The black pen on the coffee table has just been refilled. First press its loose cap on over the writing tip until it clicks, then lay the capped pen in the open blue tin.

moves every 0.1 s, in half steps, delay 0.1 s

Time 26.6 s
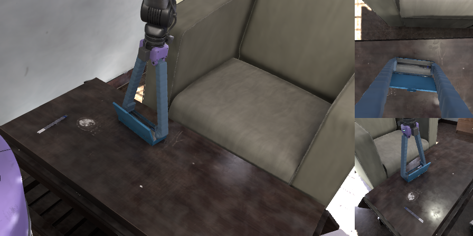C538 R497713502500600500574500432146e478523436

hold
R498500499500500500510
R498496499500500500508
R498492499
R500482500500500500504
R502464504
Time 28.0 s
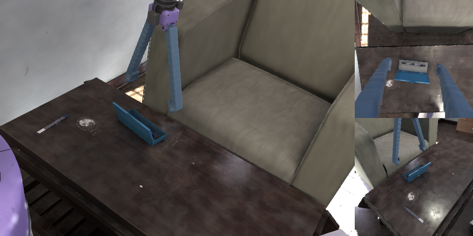C538 R501682507500600500574500432189e480500433

R502486501500500500500
hold
hold
hold
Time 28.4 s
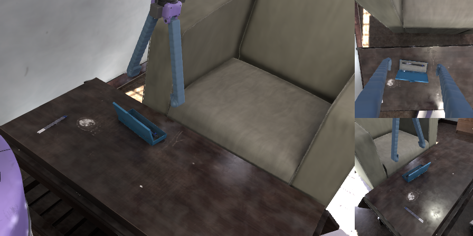C538 R502680507500600500574500432189e480499432

hold
hold
hold
hold
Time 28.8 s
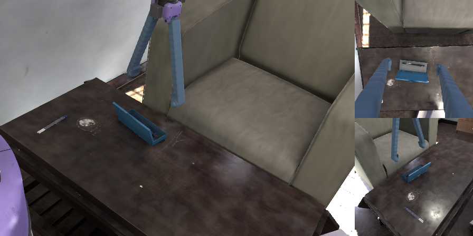C538 R502680507500600500574500432189e480499432

hold
hold
hold
hold
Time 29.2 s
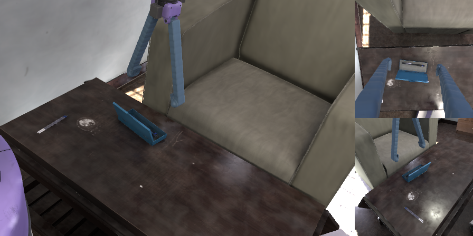C538 R502680507500600500574500432189e480499432

done
